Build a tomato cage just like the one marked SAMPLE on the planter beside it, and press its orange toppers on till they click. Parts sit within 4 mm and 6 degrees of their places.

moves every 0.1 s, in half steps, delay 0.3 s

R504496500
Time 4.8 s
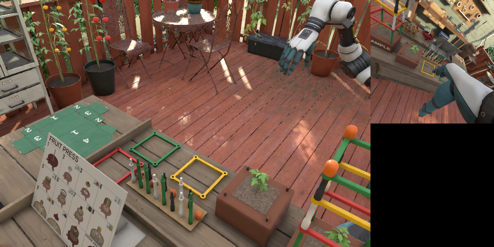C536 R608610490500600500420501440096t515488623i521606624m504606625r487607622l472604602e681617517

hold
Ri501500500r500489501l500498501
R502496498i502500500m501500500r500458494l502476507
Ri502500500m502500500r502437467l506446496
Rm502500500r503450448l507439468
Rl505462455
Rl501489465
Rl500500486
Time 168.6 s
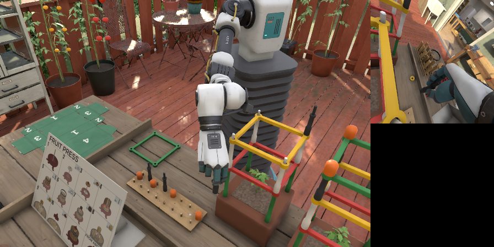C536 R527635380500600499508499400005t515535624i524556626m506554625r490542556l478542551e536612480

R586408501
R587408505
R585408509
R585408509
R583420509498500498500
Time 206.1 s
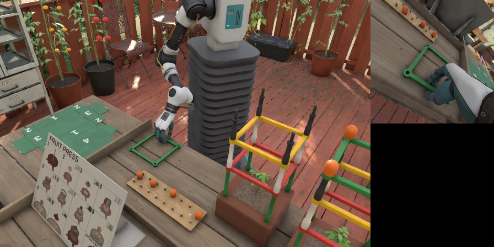C536 R478712510500600500436500423018t515529625i524561626m506563625r490540566l479539559e476650606

Rt500508499i500493499m500495500
Rt500503499i500498499m500495500
Rt500503499i499497499m500499500
Rt501510497i498494498m500497498r500500499
Rt501516495i498491497m499495497r500500497l500500498
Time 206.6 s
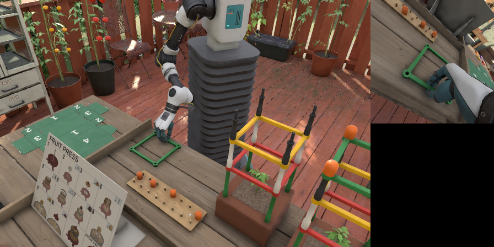C536 R478712510500600500436500423009t515532625i524556626m507557626r490540566l479539559e476650606

Rt502520493i498490496m499493496
Rr500500497l501500497
R502494500t502519494i498491497r500500497
R502482500l501501498
R502468498496500504500r500500497l500500498
R502460500493500507500
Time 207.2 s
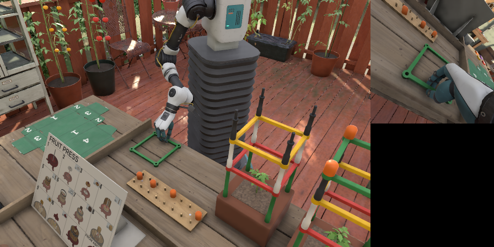C536 R478712510500600500436500423007t515534625i524556626m506556625r490540562l479539556e476650606

R504458500489500509500t502517494i497490496r500501497l500500498
R504458502489500509500
R504460502489500511500
R504464502489500511500i498489496m500491496r500501498l500501498
R504472500491500509500
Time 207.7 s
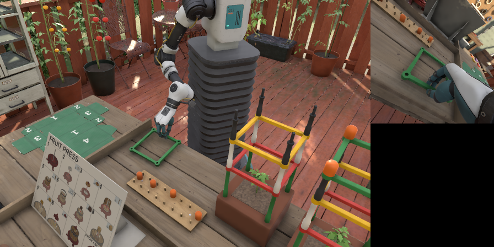C536 R478704510495600494436492424007t514535624i524556626m506558626r490541558l479540553e474649609

hold
R502492498t503516495r499501499l500501499
hold
hold
hold
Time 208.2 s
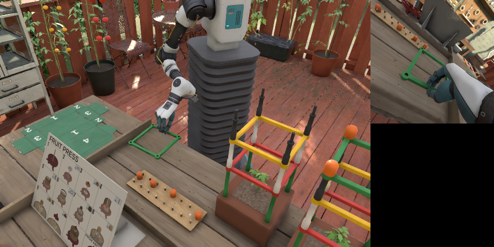C536 R478699510490599488436484424007t514535624i524556626m507558626r490542556l478541551e476649611

R507478493500498500500
R515456483500494500500
R528430468498488500500
R537416455500482500500
R544404446500480500500
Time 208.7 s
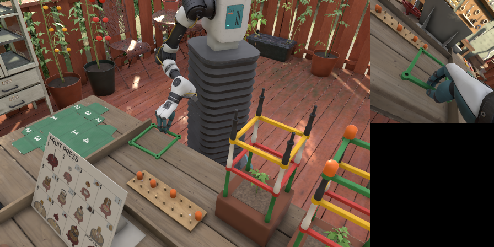C536 R479694508490599488438485423007t514535624i524556626m507558626r490542556l478541551e475648610

R546400442500478502500
R548398442500478502500t503516495m498490495r500501500
R548398442500478500500
R548396442500478500500
R546396442500478500500
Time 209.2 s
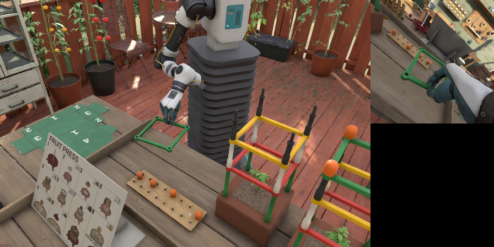C536 R489672495492599487452484413007t514535624i524556626m506558626r490543556l478541551e476652596

R546396442500478500500
R548398442500478500500
R548398444500478500500
R548398444498478500500
R550396444496478500500
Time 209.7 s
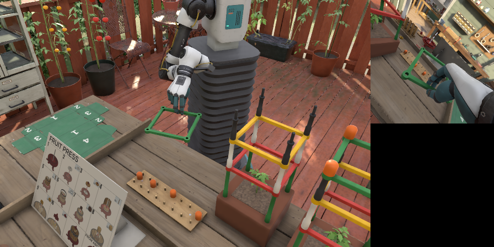C536 R500648481495599486469485406007t514535624i524556626m506557626r490543556l478541551e485655571

R550400444496476500500
R554400444494474500500
R556400445492474503500
R556402447490474503500
R556402447490474503500
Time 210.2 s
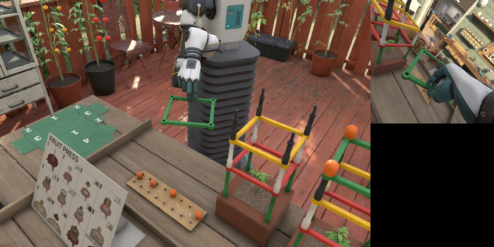C536 R511624467498598483488483402007t514535625i524556626m506557626r490543556l478541551e502648544

R556402445490474501500
R556402445490474501500
R554404448490474501500
R554404448488472503500
R556402445490472503500
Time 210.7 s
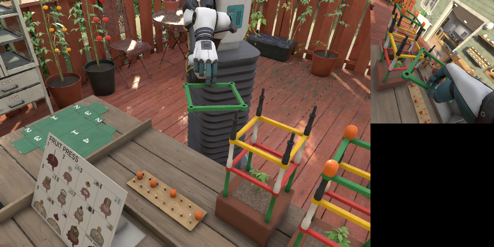C536 R523604455500597477508477403007t514535625i524556626m506557626r490543556l478541551e519632525

R556408443492470503500
R551428440496466500500
R545456436500462500500
R535482435506462502500
R531498437510460503500
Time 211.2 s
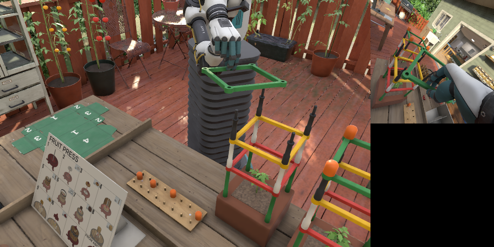C536 R536583440505596472532472409007t514535625i524556626m506557626r490543556l478541551e527612513

R529508439512460503500
R529510441512462501500
R526520448510466501500
R521528458508472501500
R512538475504482502500
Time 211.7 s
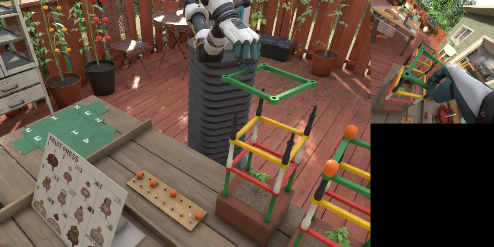C536 R545583424511598484562481424007t514535625i524556626m506557626r490543556l478541551e525595507

R505538492
R500528502
hold
R500498504
R502498504
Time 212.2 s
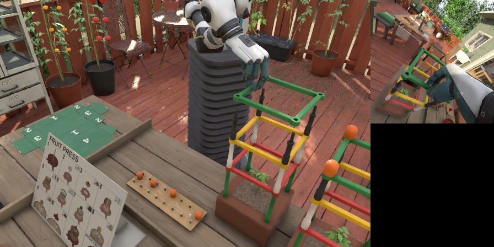C536 R547591419511599489570484431007t514535625i524556626m506557626r490543556l478541551e524590506

hold
hold
hold
hold
hold
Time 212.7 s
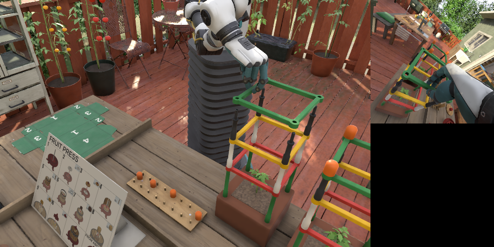C536 R547591419511599488570484430007t514535625i524556626m506557626r490543556l478541551e524590506

R500496506
R501494508
hold
R500494506
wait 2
R502498504t503516495i497488495
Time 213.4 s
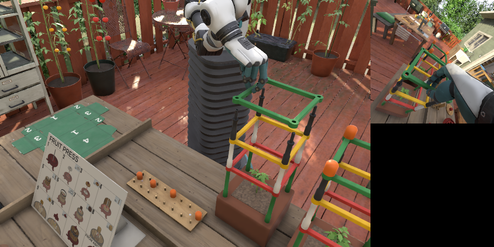C536 R547591419511599488570484430007t514535625i524556626m506557626r490543556l478541551e524591506

R502504504500498498500
R502512502500496498500
R502518502500494498500
R504520502502494500500
R504514502
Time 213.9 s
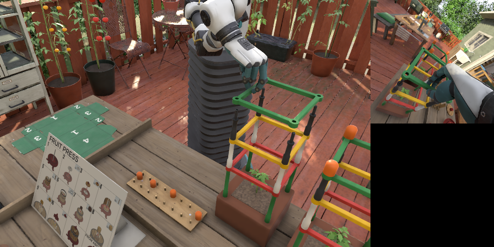C536 R547592420512599489571484431007t514534625i524556626m506557625r490543556l478541551e523592506

R502508504500498500500
R502508504
R500512504
R502508504
R502504504
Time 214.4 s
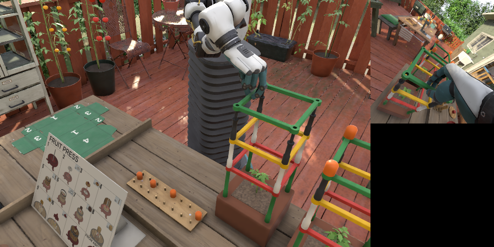C536 R547597419512599490573484433007t514534625i524556626m506557625r490543556l478541551e523593506

hold
hold
hold
R500506504
R502518504500500502500
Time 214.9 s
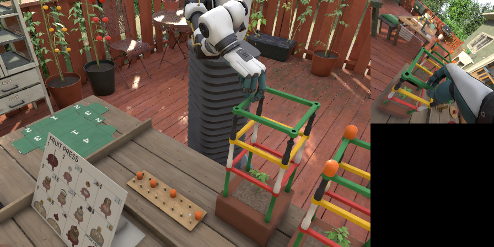C536 R547598419512599490573484433007t514534625i524556626m506557625r490543556l478541551e523595507

R502526504
R504520504498500502500
R502512504t503516495i498489496m500490494
hold
R500498504
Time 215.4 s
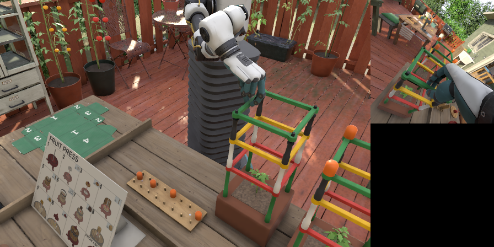C536 R547603419511599490573485433007t514534625i524556626m506557625r490543556l478541551e523598507

hold
hold
hold
Rt501508498i499494498m500495498
Rt499500500i500499500m500499500
